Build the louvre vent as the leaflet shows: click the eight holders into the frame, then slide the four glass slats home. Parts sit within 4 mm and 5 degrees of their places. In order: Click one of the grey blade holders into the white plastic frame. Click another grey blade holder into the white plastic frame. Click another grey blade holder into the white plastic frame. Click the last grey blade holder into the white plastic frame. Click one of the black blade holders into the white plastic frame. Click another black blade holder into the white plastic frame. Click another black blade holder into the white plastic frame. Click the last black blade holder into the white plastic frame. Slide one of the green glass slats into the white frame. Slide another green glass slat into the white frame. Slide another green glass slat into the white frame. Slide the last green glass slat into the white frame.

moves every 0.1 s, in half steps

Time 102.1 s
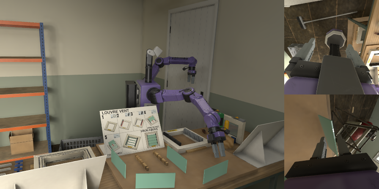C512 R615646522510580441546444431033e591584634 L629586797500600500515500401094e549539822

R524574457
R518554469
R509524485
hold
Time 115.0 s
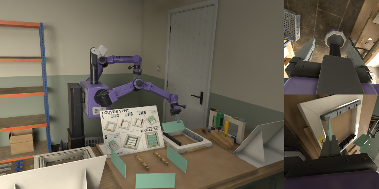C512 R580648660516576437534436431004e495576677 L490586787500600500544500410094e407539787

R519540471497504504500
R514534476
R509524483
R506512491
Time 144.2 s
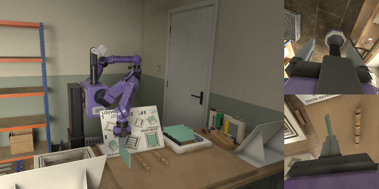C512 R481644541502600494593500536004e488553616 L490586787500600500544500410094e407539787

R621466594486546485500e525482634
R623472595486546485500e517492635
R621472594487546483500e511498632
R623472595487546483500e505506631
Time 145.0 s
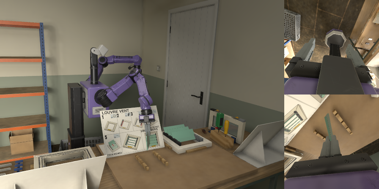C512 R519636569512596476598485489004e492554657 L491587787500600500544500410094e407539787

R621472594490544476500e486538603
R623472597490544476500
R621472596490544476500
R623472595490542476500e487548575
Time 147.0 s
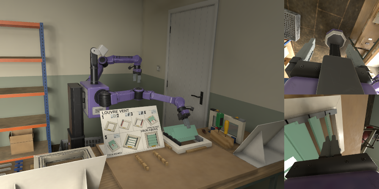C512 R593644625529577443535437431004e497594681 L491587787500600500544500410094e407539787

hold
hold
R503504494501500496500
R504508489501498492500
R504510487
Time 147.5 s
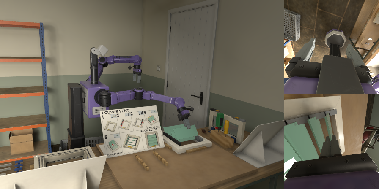C512 R593645624531577444534436431004e497594681 L491587787500600500544500410094e407539787

R502508488
R497504491
R495502493
R495504493
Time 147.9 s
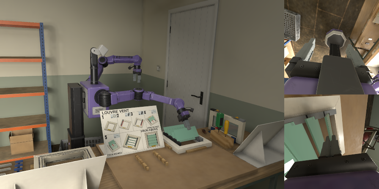C512 R593647623532577444534436431004e497595681 L491587787500600500544500410094e407539787

R499506494
R506516487498502502500
R514526480497504506500
R517534475497506506500
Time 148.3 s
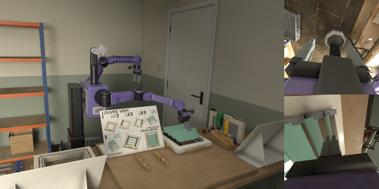C512 R594649621530577443534436431004e498596680 L491587787500600500544500410094e407539787

R519538473
R514532476
R509522483
R504510490500500500500
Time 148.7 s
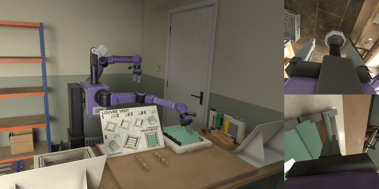C512 R596654617529577443534436431004e501599674 L491587787500600500544500410094e407539787

R501504496
hold
hold
hold
R500502498500500500517
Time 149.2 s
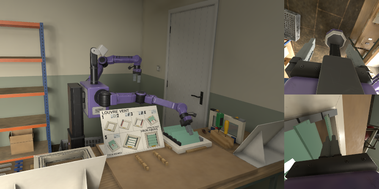C512 R596654617529577443534436431004e501600673 L490587787500600500544500410094e407539787

hold
hold
hold
R497488508
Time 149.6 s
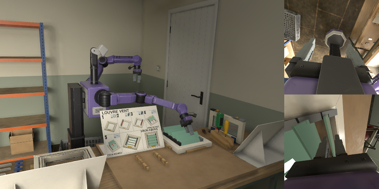C512 R596655617529577443534436431021e501600673 L491587787500600500544500410094e407539787

R490470521e488490520
R484442532e482474533
R482414533e482460535
R484392532500500500519e481446529
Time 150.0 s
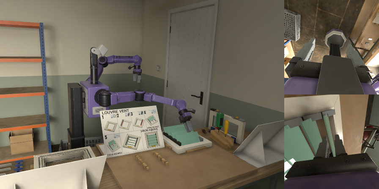C512 R594646621529577443534436431024e499597677 L491587787500600500544500410094e407539787

R485380526e486442520
R488386520
R491400517
R494428511
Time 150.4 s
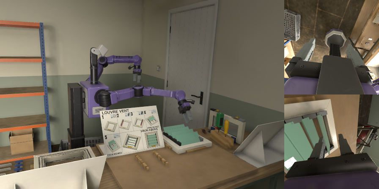C512 R593629624529577443534436431040e497588680 L490586787500600500544500410094e407539787

R497456506
hold
hold
hold
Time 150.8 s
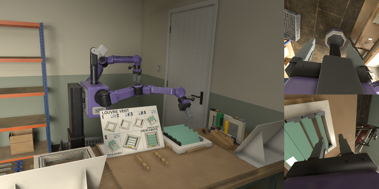C512 R593625625529577443534436431040e496585680 L491587787500600500544500410094e407539787

hold
hold
hold
hold
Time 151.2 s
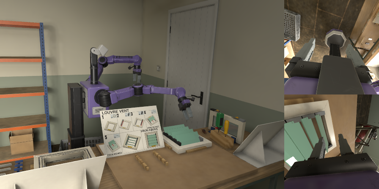C512 R593625625529577443534436431040e496585680 L491587787500600500544500410094e407539787

hold
hold
hold
hold
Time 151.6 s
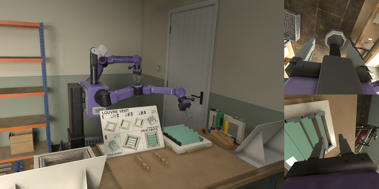C512 R593625625529577443534436431040e496585680 L491587787500600500544500410094e407539787

done
